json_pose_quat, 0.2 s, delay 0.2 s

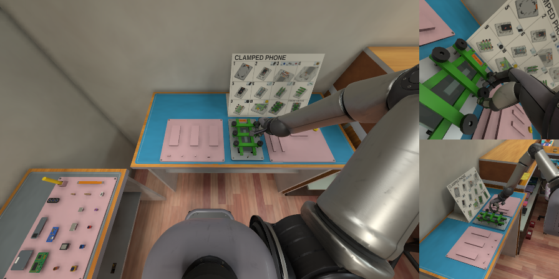R 488 -228 58, 0 0 -100, 100 -7 0, 21, tips 11 21 105, 21 55 105, 5 55 105, -9 36 47. Base. Head 0 59. Camera 119 0 602, 51 0 -86, 0 -100 0
{"arm": {"position": [0.488, -0.228, 0.058], "rotation": [0.001, -0.731, -0.682, 0.000], "gripper": 0.021, "thumb": [0.011, 0.021, 0.105], "index": [0.021, 0.055, 0.105], "middle": [0.005, 0.055, 0.105], "ring": [-0.009, 0.036, 0.047]}, "base": [0.000, 0.000, 0.000], "head": [0.002, 1.029]}

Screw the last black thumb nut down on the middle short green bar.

{"arm": {"position": [0.487, -0.228, 0.057], "rotation": [0.000, -0.342, -0.940, 0.003], "gripper": 0.030, "thumb": [0.011, 0.017, 0.105], "index": [0.021, 0.059, 0.105], "middle": [0.005, 0.061, 0.105], "ring": [-0.009, 0.035, 0.051]}}
